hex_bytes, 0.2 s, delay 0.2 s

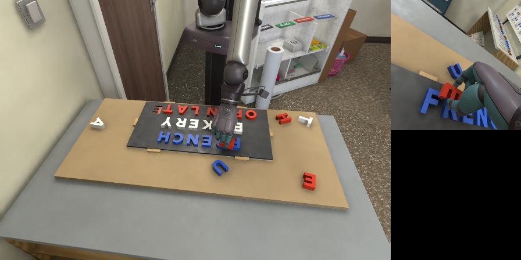R 100 610 540, -1 100 1, -31 1 -95, 15, tips 15 24 125, 16 63 126, 7 45 63, -10 42 56, -22 42 51. Base. Camera 682, -1 71 70, 100 2 0

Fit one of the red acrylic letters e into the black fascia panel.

6C37217FE806800631FF0800800800800800800800800800800800800800800800800800800
